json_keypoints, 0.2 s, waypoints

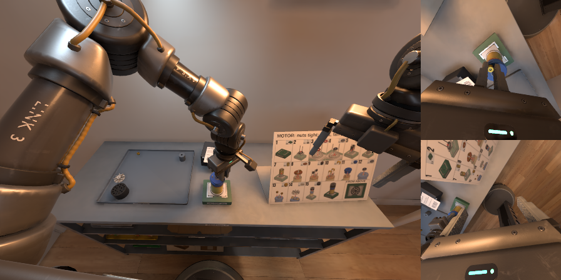R 360 -268 339, 0 0 -100, -63 -77 0, 110. L 429 -9 145, 1 -1 -100, -69 72 -1, 13. Base. Camera 133 8 590, 73 8 -67, 11 -99 0
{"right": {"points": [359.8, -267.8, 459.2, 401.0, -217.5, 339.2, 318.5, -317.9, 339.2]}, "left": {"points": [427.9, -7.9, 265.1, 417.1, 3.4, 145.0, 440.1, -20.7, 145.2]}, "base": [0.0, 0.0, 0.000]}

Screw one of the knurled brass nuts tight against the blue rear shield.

{"right": {"points": [359.2, -267.2, 458.9, 400.6, -216.9, 338.9, 318.0, -317.3, 338.8]}, "left": {"points": [427.2, -6.9, 264.7, 412.2, 5.1, 144.7, 442.7, -19.4, 144.8]}}
